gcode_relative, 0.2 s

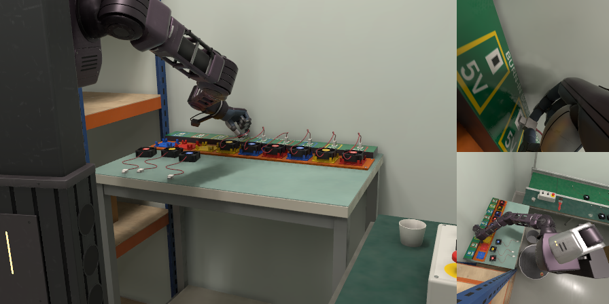R 613 -303 32, -7 -61 -79, 96 -26 12, 4, tips 14 26 90, 15 48 92, 5 38 53, -9 36 47, -18 35 43. Base. Camera -884 -584 379, 94 22 -25, 22 -98 -3

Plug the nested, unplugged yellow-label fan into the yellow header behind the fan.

G91 G1 X1.0 Y3.4 Z-0.1 A0.0 B0.0 C0.0 S0.0
